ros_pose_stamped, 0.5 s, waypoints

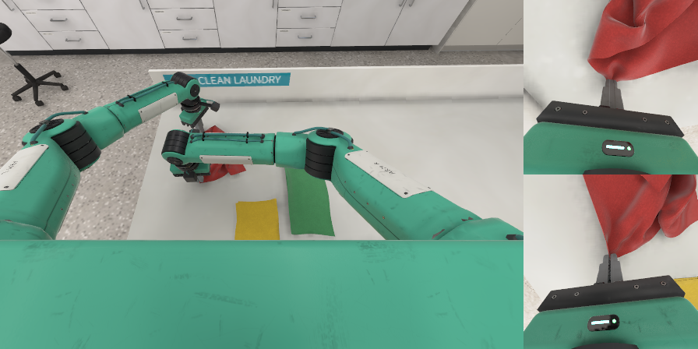R 484 217 827, 10 0 -99, 4 -100 0, 2. L 716 248 814, 0 0 -100, -91 40 0, 0. Base. Head 0 60. Camera 122 2 1491, 50 0 -87, 0 -100 0
right_pose: {position: {x: 0.4843, y: 0.2169, z: 0.8275}, orientation: {x: 0.998, y: 0.022, z: 0.051, w: 0.000}}
right_gripper: {position: 0.0018}
left_pose: {position: {x: 0.7159, y: 0.2482, z: 0.8137}, orientation: {x: -0.546, y: 0.838, z: 0.003, w: 0.000}}
left_gripper: {position: 0.0000}
base: {forward: 0.0000, left: 0.0000, turn_left: 0.000}
head: {pan: 0.001, tilt: 1.049}

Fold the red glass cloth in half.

right_pose: {position: {x: 0.4792, y: 0.2362, z: 0.8234}, orientation: {x: 1.000, y: 0.010, z: 0.000, w: 0.001}}
right_gripper: {position: 0.0000}
left_pose: {position: {x: 0.7154, y: 0.2485, z: 0.8113}, orientation: {x: -0.546, y: 0.838, z: 0.004, w: 0.000}}
base: {forward: -0.0001, left: 0.0002, turn_left: 0.000}
head: {pan: 0.001, tilt: 1.046}
